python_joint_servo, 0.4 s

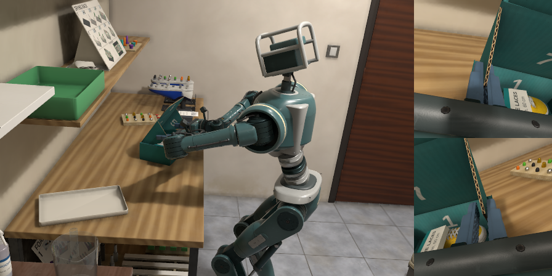R joints 69 40 -101 113 -22 -73 105, 565 -121 921, 99 7 -12, 7 -100 -2, 13. L joints 73 26 -104 111 -14 -94 105, 549 83 927, 98 12 -13, 12 -99 1, 2. Torso joints 347. Base. Camera -311 1539 1630, 37 -85 -38, -90 -42 7
right.servo_j([1.209, 0.697, -1.758, 1.978, -0.389, -1.275, 1.832])
right.gripper.move(0.013)
left.servo_j([1.269, 0.454, -1.809, 1.932, -0.242, -1.645, 1.835])
left.gripper.move(0.002)
torso.move(0.347)
base.move(0.000, 0.000, 0.000)

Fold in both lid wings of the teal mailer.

right.servo_j([1.196, 0.694, -1.763, 1.969, -0.431, -1.283, 1.844])
left.servo_j([1.261, 0.450, -1.816, 1.927, -0.260, -1.649, 1.841])
left.gripper.move(0.000)
